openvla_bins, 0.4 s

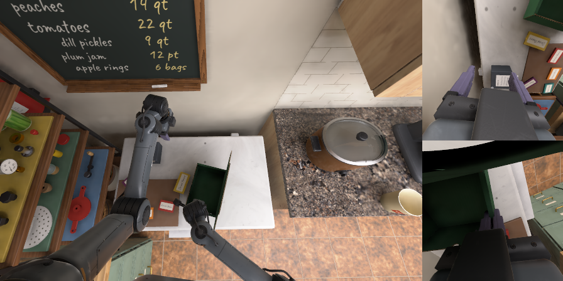R -63 338 848, 0 37 93, -24 90 -36, 9. L -196 -50 830, 0 36 93, -19 92 -35, 78. Base. Camera 1864, 0 -36 -93

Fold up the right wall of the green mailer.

166 96 124 129 103 61 0 128 128 128 128 128 128 212 128 128 128
